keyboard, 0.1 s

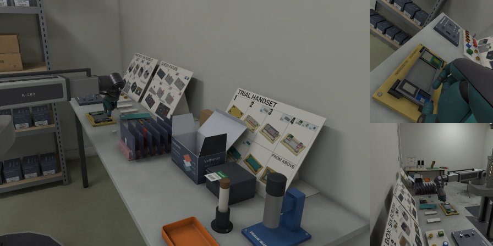R -395 503 1458, -8 100 -2, -43 -2 90, 12, tips 17 26 104, 18 69 106, 6 36 86, -8 31 78, -18 32 70. Base. Camera 1345, 1 35 94, 100 -2 0

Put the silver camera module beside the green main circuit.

> d11 r4 s9 e5 z6
